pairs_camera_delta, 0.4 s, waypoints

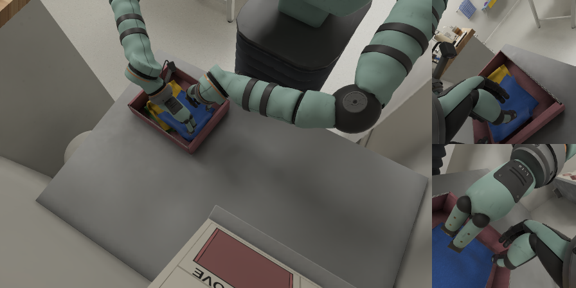R -87 -56 803, 9 42 90, 70 62 -35, 26, tips 13 20 104, 18 59 105, 3 58 105. L -41 -116 825, 14 43 89, 81 46 -35, 25, tips 12 -21 104, 18 -58 105, 4 -58 105. Base. Camera 1598, -3 -36 -93

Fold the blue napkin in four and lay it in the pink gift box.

R: position x=-11 y=-11 z=-28 rotation rx=+0.5 ry=-0.4 rz=+0.1 grip=+5 thumb thumb_x=+0 thumb_y=-3 thumb_z=+0 index index_x=+0 index_y=+3 index_z=+0 middle middle_x=+0 middle_y=+3 middle_z=+0 | L: position x=+4 y=-7 z=-19 grip=+3 thumb thumb_x=+0 thumb_y=+2 thumb_z=+0 index index_x=+0 index_y=-1 index_z=+0 middle middle_x=+0 middle_y=-2 middle_z=+0 | base forward=+0 left=+0 turn_left=+0.0
